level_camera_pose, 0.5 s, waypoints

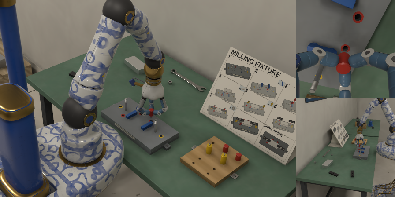R 56 1124 1418, 0 100 0, 84 0 54, 15, tips 0 -19 131, 12 6 132, -12 6 131. Base. Camera 1196, 2 60 80, 100 -4 0
R514781604500600500584500554015t500500500i500500500m500500500 B500500500

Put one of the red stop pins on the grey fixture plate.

R515783605499600500584500554000t500504498i492496495m508496495
